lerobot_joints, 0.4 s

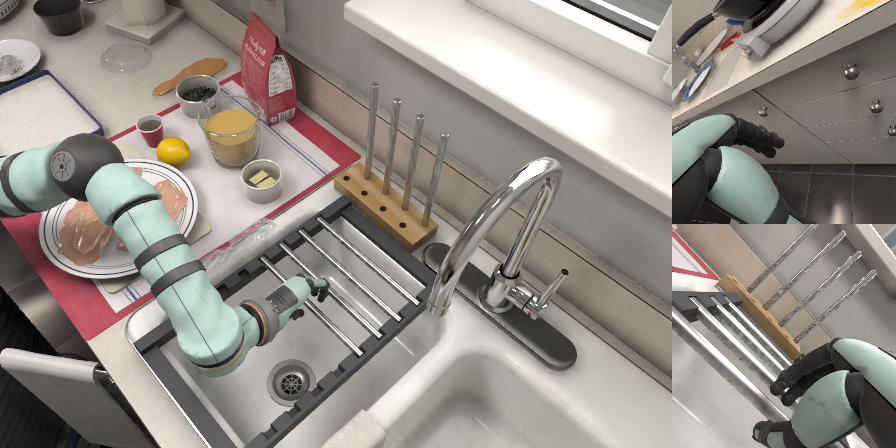R joints 15 118 -141 73 -37 -102 -81, 32 -812 25, 31 -29 -91, 65 -63 42, 25, tips 13 20 104, 18 57 105, 3 58 105. L joints -11 86 51 137 111 -97 72, 396 360 41, 0 0 -100, -100 0 0, 81, tips 13 10 103, 18 -89 104, 3 -89 105. Torso joints 139. Base. Camera -392 -875 775, 61 3 -79, 6 -100 1
{"right_j1.pos": 15.2, "right_j2.pos": 117.5, "right_j3.pos": -140.7, "right_j4.pos": 72.7, "right_j5.pos": -36.7, "right_j6.pos": -101.9, "right_j7.pos": -80.8, "right_grip.pos": 31, "right_thumb_x.pos": 12.6, "right_thumb_y.pos": 19.9, "right_thumb_z.pos": 104.4, "right_index_x.pos": 18.1, "right_index_y.pos": 57.5, "right_index_z.pos": 105.5, "right_middle_x.pos": 3.2, "right_middle_y.pos": 58.1, "right_middle_z.pos": 105.4, "left_j1.pos": -11.4, "left_j2.pos": 86.2, "left_j3.pos": 50.8, "left_j4.pos": 137.2, "left_j5.pos": 110.9, "left_j6.pos": -96.8, "left_j7.pos": 72.0, "left_grip.pos": 100, "left_thumb_x.pos": 12.8, "left_thumb_y.pos": 10.3, "left_thumb_z.pos": 103.3, "left_index_x.pos": 17.8, "left_index_y.pos": -89.0, "left_index_z.pos": 104.3, "left_middle_x.pos": 3.4, "left_middle_y.pos": -89.5, "left_middle_z.pos": 105.3, "t1.pos": 138.7, "forward.pos": 0.0, "left.pos": 0.0, "turn_left.pos": 0.0}

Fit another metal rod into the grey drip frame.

{"right_j1.pos": 7.5, "right_j2.pos": 117.4, "right_j3.pos": -136.0, "right_j4.pos": 73.6, "right_j5.pos": -33.7, "right_j6.pos": -104.9, "right_j7.pos": -78.4, "right_grip.pos": 33, "right_thumb_x.pos": 12.7, "right_thumb_y.pos": 19.5, "right_thumb_z.pos": 104.3, "right_index_x.pos": 18.1, "right_index_y.pos": 58.4, "right_index_z.pos": 105.5, "right_middle_x.pos": 3.2, "right_middle_y.pos": 58.9, "right_middle_z.pos": 105.4, "left_j1.pos": -11.5, "left_j2.pos": 86.2, "left_j3.pos": 50.5, "left_j4.pos": 137.2, "left_j5.pos": 110.6, "left_j6.pos": -96.6, "left_j7.pos": 71.9, "left_grip.pos": 100, "left_thumb_x.pos": 12.8, "left_thumb_y.pos": 10.3, "left_thumb_z.pos": 103.3, "left_index_x.pos": 17.8, "left_index_y.pos": -89.0, "left_index_z.pos": 104.3, "left_middle_x.pos": 3.4, "left_middle_y.pos": -89.5, "left_middle_z.pos": 105.3, "t1.pos": 139.6, "forward.pos": 0.0, "left.pos": 0.0, "turn_left.pos": 0.0}
